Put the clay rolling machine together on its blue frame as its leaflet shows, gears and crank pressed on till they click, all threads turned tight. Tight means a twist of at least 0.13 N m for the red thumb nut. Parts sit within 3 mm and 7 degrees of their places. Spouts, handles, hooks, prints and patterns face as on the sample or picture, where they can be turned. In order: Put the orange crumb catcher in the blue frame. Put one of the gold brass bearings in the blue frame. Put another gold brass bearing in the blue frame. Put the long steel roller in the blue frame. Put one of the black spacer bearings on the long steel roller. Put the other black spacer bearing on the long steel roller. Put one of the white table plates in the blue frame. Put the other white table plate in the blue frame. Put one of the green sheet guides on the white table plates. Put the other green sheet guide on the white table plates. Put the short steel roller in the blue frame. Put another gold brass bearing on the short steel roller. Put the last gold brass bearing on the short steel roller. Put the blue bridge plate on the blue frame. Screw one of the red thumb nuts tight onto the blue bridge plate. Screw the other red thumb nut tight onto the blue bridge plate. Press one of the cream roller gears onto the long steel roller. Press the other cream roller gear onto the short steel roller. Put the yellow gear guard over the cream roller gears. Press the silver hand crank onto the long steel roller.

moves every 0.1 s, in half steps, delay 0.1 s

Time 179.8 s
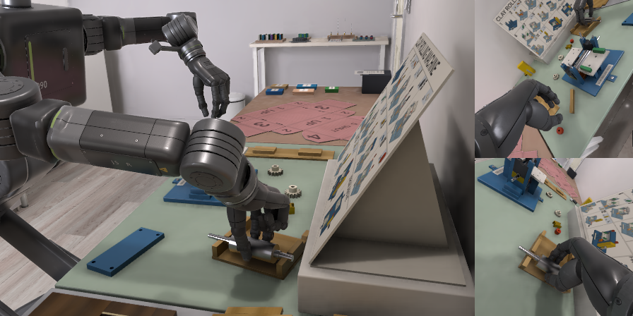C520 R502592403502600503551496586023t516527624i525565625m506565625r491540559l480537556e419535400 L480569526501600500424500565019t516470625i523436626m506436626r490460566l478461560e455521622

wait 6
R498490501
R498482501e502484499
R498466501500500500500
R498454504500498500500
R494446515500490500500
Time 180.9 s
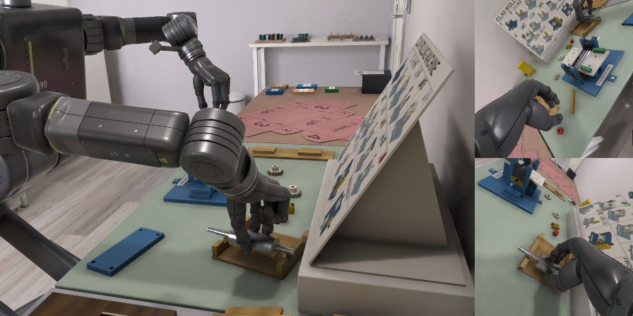C520 R502587404502600503551496586023t516527624i525565625m506565625r491540559l480537556e418531399 L480569526501600500424500565019t516470625i523436626m506436626r490460566l478461560e455521622

R491442527500482500500
R488444543500472500500
R486452554500466500500
R485460558500462500500
R485464558500462500500
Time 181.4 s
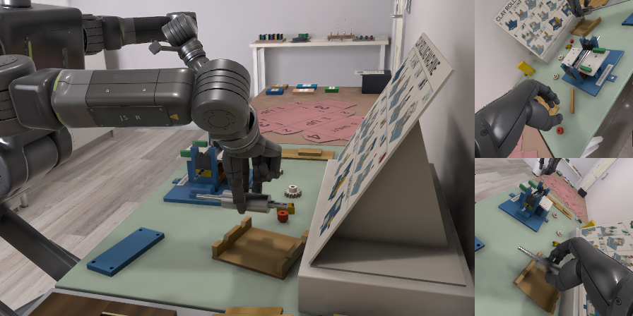C520 R499574415501600503526496596023t516527624i525565625m506565625r491540559l480537556e420526400 L480569526501600500424500565019t516470625i523436626m506436626r490460566l478461560e455521622

R486466560501462502500
R485470558501462502500
R485470558500462500500e523482523
R485472555500462500500e525482526
R485472555500462500500e525486529
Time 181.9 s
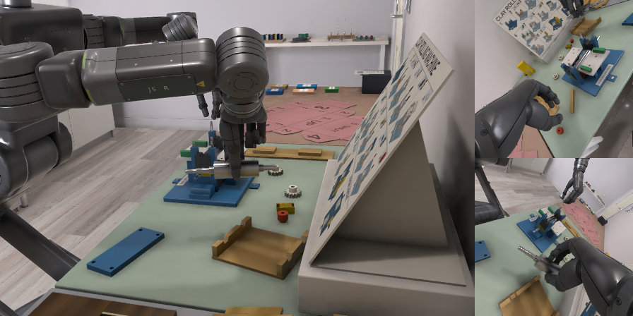C520 R496567431500600503490497599023t516527624i525565625m506565625r491540559l480537556e426522406 L480569526501600500424500565019t516470625i523436626m506436626r490460566l478461560e455522622

R485472558500462500500e525488531
R483472556500462500500e525488531
R483474556500462500500e527488535
R485474558500462500500e527488537
R486472557500462500500e527486540
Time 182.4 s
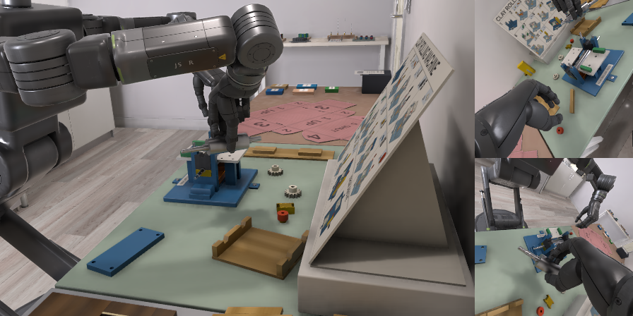C520 R492560446499600503455497589023t516527624i525565625m506565625r491540559l480537556e432519414 L480569526501600500424500565019t516470625i523436626m506436626r490460566l478461560e455521622

R483472556501462502500e526488543
R483472556501462502500e525486544
R485474555500462500500
R485478555500462500500e521480547
R483478556500462500500e520476548
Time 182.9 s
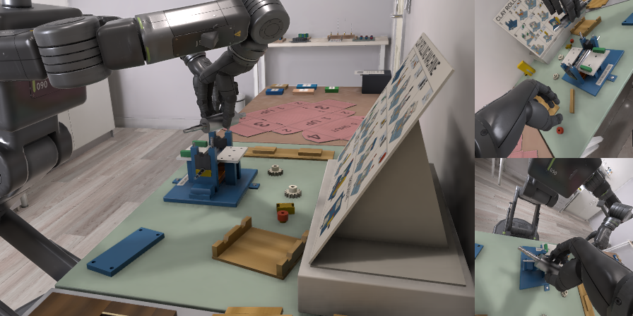C520 R488554462497600503426496567023t516527624i525565625m506565625r491540559l480537556e438515425 L480569526500600500424500565019t516470625i523436626m506436626r490460566l478461560e455522622

R484482554500462500500e518476549
R484490554500462500500e517474550
R484502554500462500500e515476552
R485520552500464500500e514496550
R486540547500468500500e511514543
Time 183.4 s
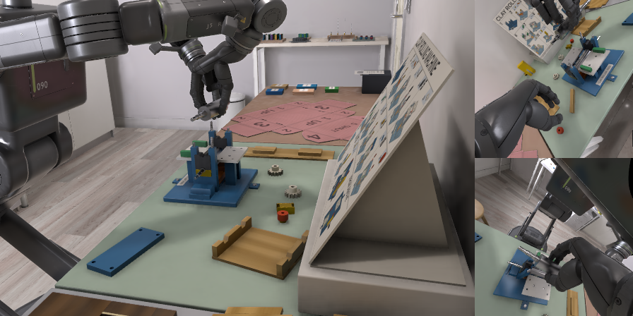C520 R484555477497600501407496536023t516527624i525565625m506565625r491540559l480537556e442510438 L480569527501600500424501565019t516470625i523436626m506436626r490460566l478461560e455522622

R489560529500480500500e511532527
R493568511500492500500e506536511
R496558501e504530505
R497536500502500499500e502520503
R497518500e502512503
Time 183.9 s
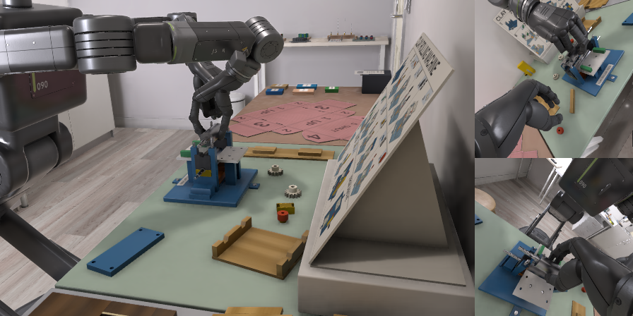C520 R483570481496600501404496527023t516527624i525565625m506565625r491540559l480537556e444517441 L480569526501600500424500565019t516470625i523436626m506436626r490460566l478461560e455521622

hold
hold
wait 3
R496494495
hold
hold
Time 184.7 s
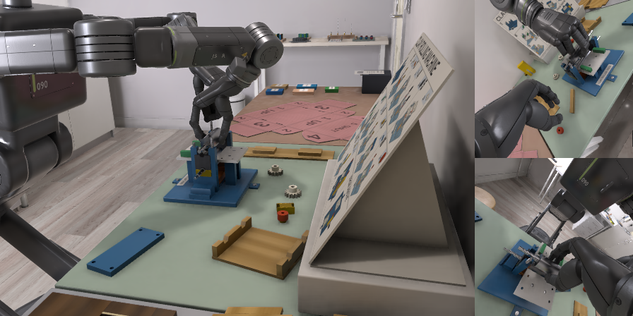C520 R483571481497600501404496528023t516527624i525565625m506565625r491540559l480537556e444517441 L480569527501600500424500565019t516470625i523436626m506436626r490460566l478461560e455522622

hold
R496500501504500499500
R492504503508500497500
R494508502506500498500
R497508500
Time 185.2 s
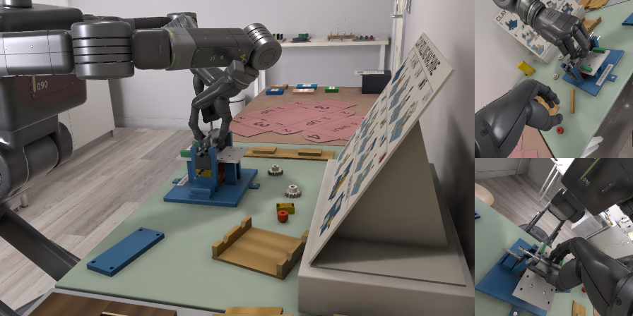C520 R483572481498600505404497527023t516527624i525565625m506565625r491540559l480537556e443519439 L480569526501600500424500565019t516470625i523436626m506436626r490460566l478461560e455522622

R497506500
R496502498
hold
R498498497
R498498497497500500500
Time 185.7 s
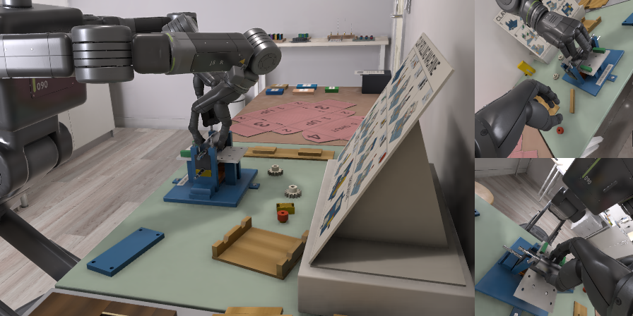C520 R483574481498600505404496527023t516527624i525565625m506565625r491540559l480537556e443520439 L480569527501600500424500565019t516470625i523436626m506436626r490460566l478461560e455522622

R497498500494500502500
hold
hold
hold
hold
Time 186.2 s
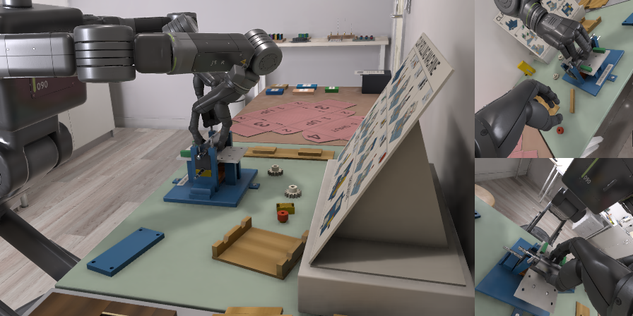C520 R483574481496600502404496527023t516527624i525565625m506565625r491540559l480537556e444520440 L480569527501600500424500565019t516470625i523436626m506436626r490460566l478461560e455522622

R498498497
R498500497
hold
R497498500
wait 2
Rt504539482i496480493m499481491l500500501
R497500500t502520494i498490497m499490496l499500500
Rt500499500i501500500m500499500l501500500
Ri501501500m500501500l501500500
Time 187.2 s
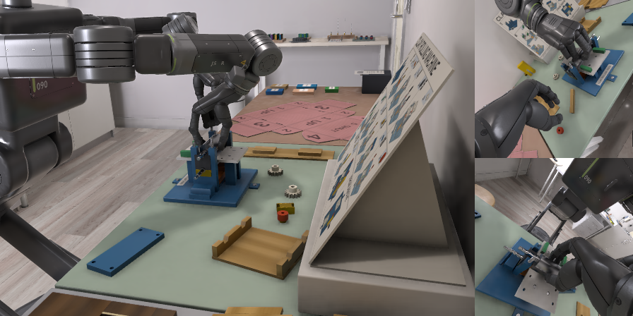C520 R483575481497600502404496527024t515526624i524565625m506565625r491540559l479537556e444520440 L480569527501600500424500565019t516470625i523436626m506436626r490460566l478461560e455522622

Rt500499500i500502500m500502500l501500500
Rt500499500i500502500m500502500
Rt500498500i500503500m500503500
Rt500494500i500506500m500506500r500500502l500501501
Rt500497500i499504500m500504500
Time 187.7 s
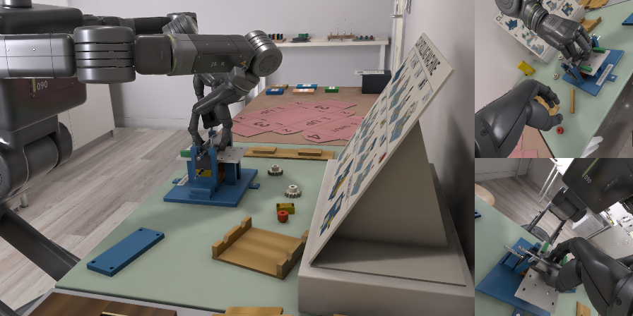C520 R483575481497600502404496527031t516523625i525569626m506569625r491540559l480537556e444520440 L480569527500600500424500565019t516470625i523436626m506436626r490460566l478461560e455522622

Rr500501504l500500501
Rr500500504l500500501
Rt500501500r499500504l500500501
hold
Rr500500502l500501501
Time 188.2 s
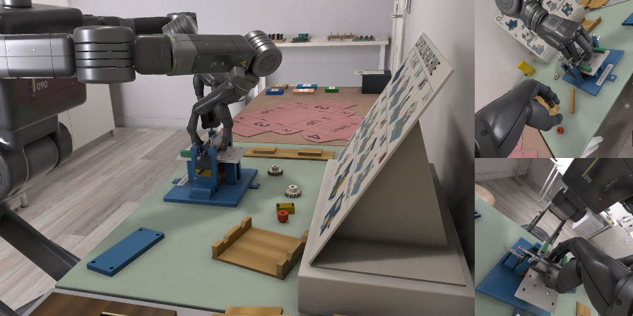C520 R483575481497600502404496527036t516521625i524572626m506572625r490540565l479538558e444520440 L480569527501600500424500565019t516470625i523436626m506436626r490460566l478461560e455522622

hold
Rr500500501l500501501
R496488498
R496472498l500500501
R499462498l500500501
R499462498
R497472500
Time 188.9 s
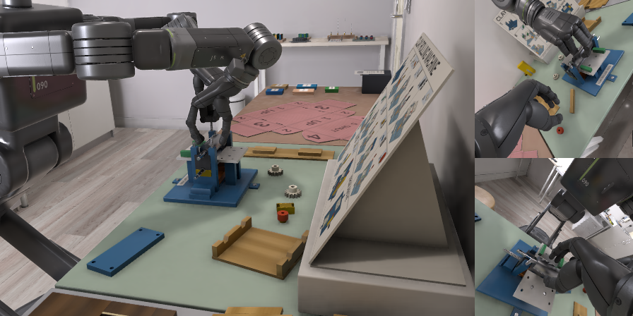C520 R483569481497600502404496527036t516521625i524572626m506572625r490540566l478539559e443517440 L480569527501600500424500565019t516470625i523436626m506436626r490460566l478461560e455522622

Re501488504
hold
hold
hold
hold
Ri500501500
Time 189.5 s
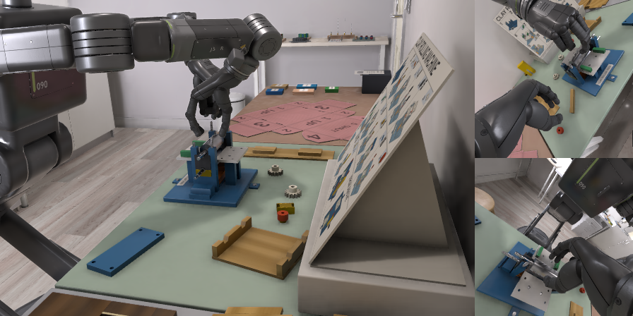C520 R483567481497600502404496527036t516521625i524572626m506572625r490540566l478539559e443515440 L480569527501600500424500565019t516470625i523436626m506436626r490460566l478461560e455521622

Rt499496501i499506501m500495497
Rt499486502i496517502m499482485
Rt499475500i494525500m499472465
Rt500473497i493525497m500478458
Rt501480496i495517496m501491469
Rt501489498m501500484
